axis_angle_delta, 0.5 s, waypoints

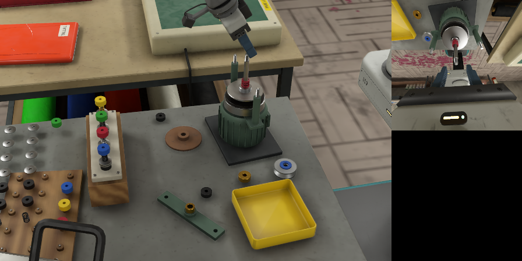R 552 35 286, -47 -3 -88, 6 -100 0, 47. Base. Camera 920 1184 1020, -16 -75 -64, -98 21 0

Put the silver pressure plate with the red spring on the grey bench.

position: 0.1 0.0 -11.1
